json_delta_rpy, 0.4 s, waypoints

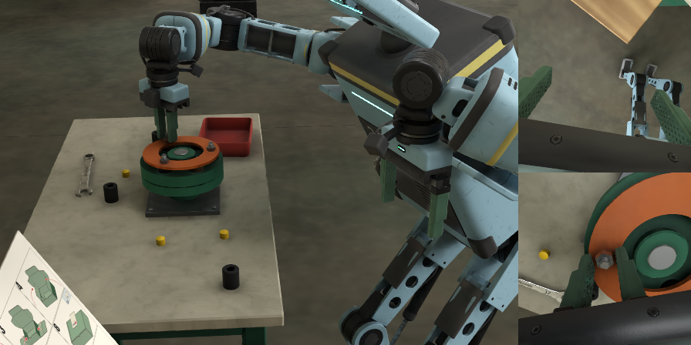R 507 -310 135, 0 0 -100, -39 92 0, 25. L 362 393 250, 0 0 -100, 0 -100 0, 110. Base. Camera 993 1224 817, -38 -82 -44, -90 43 -2

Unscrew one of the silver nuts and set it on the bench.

{"right": {"position": {"x": 0.0, "y": -0.2, "z": -0.3}, "rotation": {"roll": 0.0, "pitch": 0.0, "yaw": -16.6}}, "left": {"position": {"x": -0.3, "y": -0.2, "z": 0.0}}}
